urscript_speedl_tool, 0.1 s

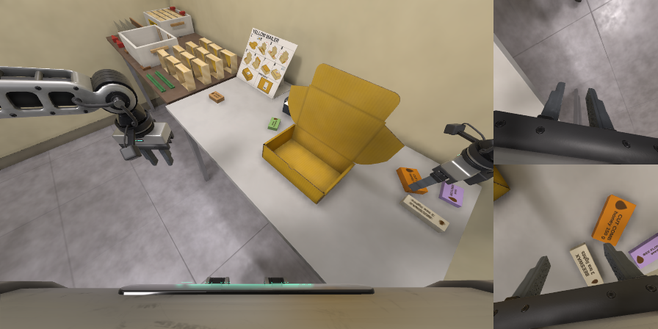R 528 427 248, -2 99 12, 91 -3 41, 84. L -241 380 286, 0 100 0, -100 0 0, 34. Base. Head 0 54. Camera 541, 0 81 58, 100 0 0

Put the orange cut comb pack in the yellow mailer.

speedl(in_tool([0.021, 0.097, 0.064, -0.05, 0.02, 0.74]), a=5) # right
rq_move(60) # right
speedl(in_tool([0.000, 0.000, 0.000, 0.00, 0.00, 0.00]), a=5) # left
rq_move(177) # left
set_base([0.000, 0.000, 0.00])
set_head([0.00, 0.00])
